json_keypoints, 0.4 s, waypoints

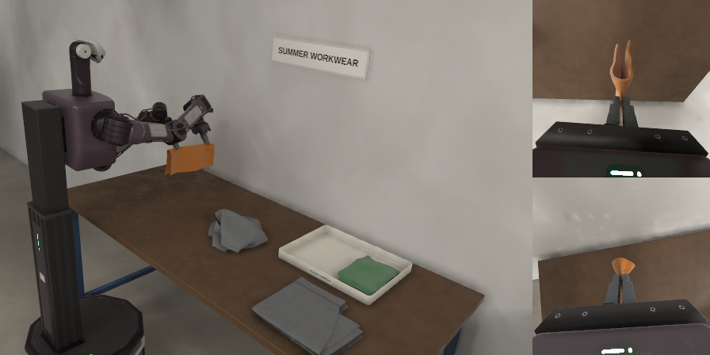R 702 9 1048, 44 -3 -90, -8 -100 0, 4. L 528 27 1047, 43 -3 -90, 8 100 0, 5. Base. Camera -769 -1724 1757, 70 62 -36, 68 -73 8
{"right": {"points": [649.9, 13.5, 1155.4, 703.4, 21.6, 1047.6, 701.5, -2.7, 1047.6]}, "left": {"points": [475.7, 31.0, 1154.9, 528.8, 39.3, 1046.9, 526.9, 14.7, 1046.9]}, "base": [0.0, 0.0, 0.000]}

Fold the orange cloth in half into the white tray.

{"right": {"points": [650.0, 14.0, 1155.2, 703.5, 22.9, 1047.4, 701.5, -3.3, 1047.4]}, "left": {"points": [475.6, 31.3, 1155.0, 528.8, 40.4, 1047.0, 526.8, 14.0, 1047.0]}, "base": [0.0, 0.1, 0.000]}
